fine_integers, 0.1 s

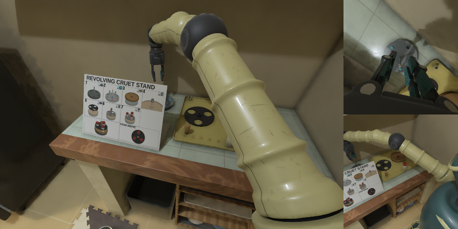R 1006 -37 172, 0 0 -100, 2 -100 0, 32. Base. Camera 135 -11 596, 77 -10 -64, -12 -99 0
100562,-3718,17216,-31394,-304,-72,3191,0,0,0

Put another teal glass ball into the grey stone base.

98652,-7923,18982,-31332,-1946,-66,3191,4,1,6
